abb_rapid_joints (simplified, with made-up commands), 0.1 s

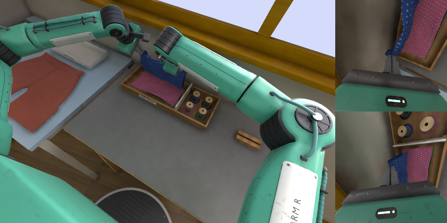R joints 100 2 -93 80 -115 82 -10, 691 109 175, 58 -1 -82, -82 1 -58, 2. L joints 93 56 -84 104 69 -74 -42, 690 314 173, 56 -2 -82, -82 2 -57, 1. Torso joints 516. Base. Camera 203 -83 609, 51 24 -83, 51 -86 6
T_ROB_R: MoveAbsJ [100.1,2.5,-92.6,79.7,-114.5,82.5,-10.0], v10, fine, tool0;
T_ROB_R: g_MoveTo 1.7;
T_ROB_L: MoveAbsJ [93.5,56.5,-83.9,103.6,69.0,-74.2,-42.4], v10, fine, tool0;
T_ROB_L: g_MoveTo 1.4;
Set_torso [515.8];
Set_base [0.0,0.0,0.0];

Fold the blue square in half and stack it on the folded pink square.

T_ROB_R: MoveAbsJ [98.8,1.7,-93.4,76.2,-115.4,80.4,-12.0], v150, fine, tool0;
T_ROB_R: g_MoveTo 0.0;
T_ROB_L: MoveAbsJ [92.1,54.6,-84.2,100.3,67.9,-72.4,-43.4], v150, fine, tool0;
T_ROB_L: g_MoveTo 1.8;
Set_base [0.0,0.1,0.0];
